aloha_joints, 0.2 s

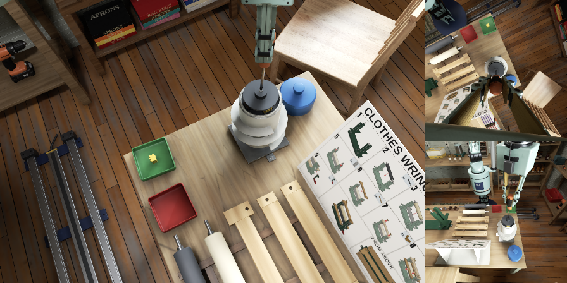R joints -23 38 73 0 69 56, 851 348 435, 0 0 -100, 54 84 0, 31. Torso joints 152. Camera 599 -61 1034, 10 40 -91, 90 -42 -8
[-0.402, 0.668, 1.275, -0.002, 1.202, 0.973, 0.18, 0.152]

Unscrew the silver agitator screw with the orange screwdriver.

[-0.401, 0.666, 1.278, -0.001, 1.197, 1.320, 0.00, 0.152]
